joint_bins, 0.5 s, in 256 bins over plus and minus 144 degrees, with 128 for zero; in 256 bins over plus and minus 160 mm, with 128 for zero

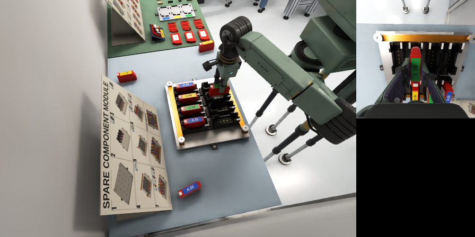R joints -71 113 61 123 54 99 -62, 557 0 987, 0 0 -100, 0 100 0, 21. Torso joints 577. Base. Camera 805 451 1596, -8 -48 -87, -98 19 -2

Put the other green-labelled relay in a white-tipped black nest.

128 126 131 131 131 125 128 24 128 128 128 128
